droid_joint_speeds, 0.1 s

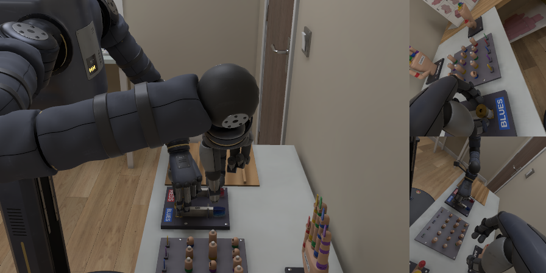R joints 65 79 -53 92 122 -93 -73, 433 -401 332, 0 0 -100, 0 100 0, 30, tips 15 25 124, 24 69 126, 6 70 126, -10 40 66, -22 39 59. L joints 25 24 -70 114 29 -62 7, 331 -56 45, -1 0 -100, -38 93 0, 28, tips 15 -26 124, 23 -68 125, 6 -68 125, -10 -40 66, -21 -39 59. Torso joints 771. Camera 449 -951 699, -5 89 -45, 100 6 0

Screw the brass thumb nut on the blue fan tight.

[0.00, -0.03, 0.00, -0.03, -0.01, -0.01, -0.01, 0.69, 0.000, 0.000, 0.000, 0.000, 0.000, 0.000, 0.000, 0.000, 0.000, 0.000, 0.000, 0.000, 0.000, 0.000, 0.000, -0.69, -0.46, 0.23, 0.11, -1.64, -0.80, 1.41, 0.79, 0.001, -0.063, -0.011, 0.000, 0.031, -0.012, 0.000, 0.039, -0.012, 0.000, -0.008, -0.014, 0.000, 0.000, 0.000, 0.000]
